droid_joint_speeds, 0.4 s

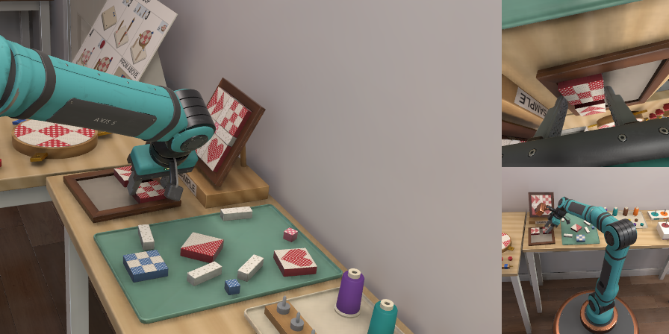R joints -46 -8 121 39 60 -87, 343 469 34, -25 53 -81, -90 -43 0, 56. Camera 366 -694 635, 13 90 -43, 99 -10 9

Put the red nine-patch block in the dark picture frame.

[0.00, 0.00, -0.01, 0.00, 0.01, 0.00, 0.35]
